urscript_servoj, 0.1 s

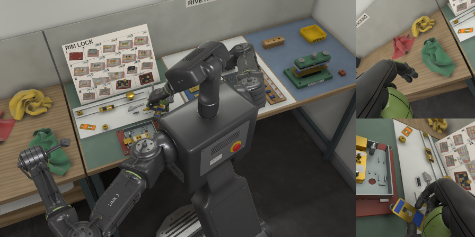R joints 71 43 -98 108 48 -43 40, 454 -79 867, -4 3 -100, 76 65 -1, 16, tips 17 22 108, 18 62 109, 6 45 63, -10 43 56, -22 42 51. L joints 81 119 -71 122 97 -60 5, 302 485 1100, 0 -1 -100, -100 0 0, 79, tips 15 0 124, 24 -94 126, 7 -94 125, -10 -40 66, -21 -39 60. Torso joints 470. Base. Camera -542 517 2169, 53 -38 -76, -60 -80 -2
servoj([1.2345, 0.7470, -1.7061, 1.8820, 0.8449, -0.7483, 0.7041]) # right
rq_move(212) # right
set_thumb([0.017, 0.022, 0.108]) # right
set_index([0.018, 0.062, 0.109]) # right
set_middle([0.006, 0.045, 0.063]) # right
set_ring([-0.010, 0.043, 0.056]) # right
set_little([-0.022, 0.042, 0.051]) # right
servoj([1.4119, 2.0778, -1.2366, 2.1370, 1.6949, -1.0459, 0.0911]) # left
rq_move(44) # left
set_thumb([0.015, 0.000, 0.124]) # left
set_index([0.024, -0.094, 0.126]) # left
set_middle([0.007, -0.094, 0.125]) # left
set_ring([-0.010, -0.040, 0.066]) # left
set_little([-0.021, -0.039, 0.060]) # left
set_torso([0.470])
set_base([0.000, 0.000, 0.0000])

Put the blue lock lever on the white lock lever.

servoj([1.1096, 0.6266, -1.6036, 1.9611, 0.5482, -1.0565, 1.1548]) # right
rq_move(251) # right
set_thumb([0.017, 0.026, 0.105]) # right
set_index([0.019, 0.053, 0.105]) # right
set_little([-0.022, 0.041, 0.052]) # right
set_thumb([0.015, 0.001, 0.124]) # left
set_middle([0.007, -0.093, 0.125]) # left
set_base([0.000, 0.000, 0.0001])
